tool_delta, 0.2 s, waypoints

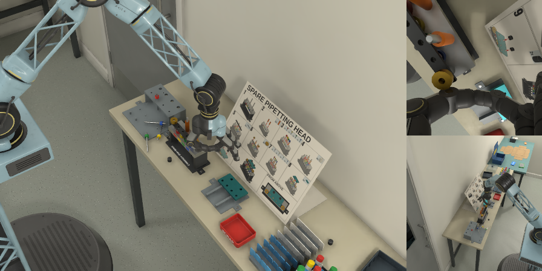R 22 1393 1255, -1 100 0, 100 1 1, 0, tips 0 -11 155, 30 105 172, 0 6 158, -30 97 175. Base. Camera 1509, 0 72 69, 100 0 0

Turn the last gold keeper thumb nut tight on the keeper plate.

R511450500499501501501t500498501i500493504m500499499r500487505 B500500499
